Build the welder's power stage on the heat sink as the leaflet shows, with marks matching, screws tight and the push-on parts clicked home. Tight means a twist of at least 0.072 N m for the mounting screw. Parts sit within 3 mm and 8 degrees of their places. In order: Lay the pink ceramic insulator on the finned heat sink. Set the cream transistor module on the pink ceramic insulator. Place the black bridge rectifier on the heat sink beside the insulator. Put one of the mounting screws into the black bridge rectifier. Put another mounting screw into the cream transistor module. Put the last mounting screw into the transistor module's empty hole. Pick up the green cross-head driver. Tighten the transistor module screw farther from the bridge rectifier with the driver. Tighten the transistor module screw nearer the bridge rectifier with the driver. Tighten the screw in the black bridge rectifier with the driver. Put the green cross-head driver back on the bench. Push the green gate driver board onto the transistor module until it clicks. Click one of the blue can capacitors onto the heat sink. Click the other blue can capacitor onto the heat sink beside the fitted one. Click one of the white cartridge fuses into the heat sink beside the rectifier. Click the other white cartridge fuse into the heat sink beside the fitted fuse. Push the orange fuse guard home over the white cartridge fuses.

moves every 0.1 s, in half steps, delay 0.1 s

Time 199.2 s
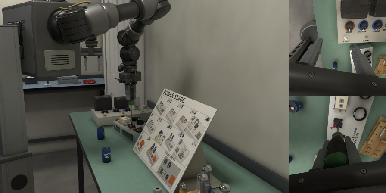C511 R483577615501600500578499562029e513472576 L427549679500600500600500508060e376459705

R499506501501626501500
R499506501501626501500
R499506501501628501500
R501506501501628501500
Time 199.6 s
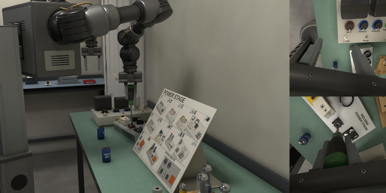C511 R483577615501600500599499485029e515476575 L427549679500600500600500508060e376459705

R501506501501626501500
R501506501501626501500e509522495
R500506500501626501500e503508497
R500506500501628501500
